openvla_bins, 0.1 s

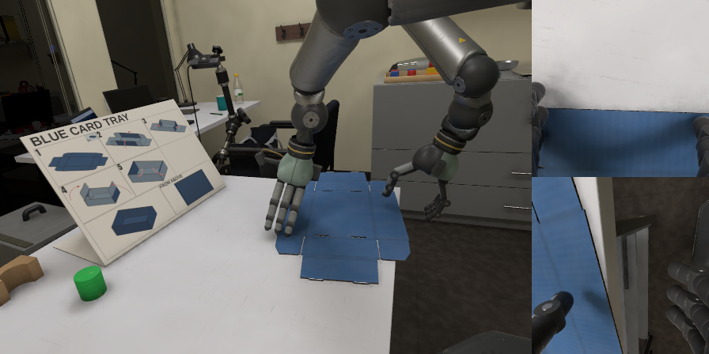R 339 57 771, -30 81 50, 88 44 -18, 86, tips 0 -53 145, 23 51 147, 0 51 147, -23 51 147. L 48 81 773, -18 89 41, 27 -36 89, 126, tips 0 77 144, 23 -74 147, 0 -74 147, -23 -79 144. Base. Camera 1127, -9 -92 -37

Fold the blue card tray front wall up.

128 128 128 128 128 128 175 128 128 128 128 128 128 128 128 128 128 128 128 137 128 125 128 132 129 255 128 128 128 128 128 128 128 128 128 128 129 128 128 128 128
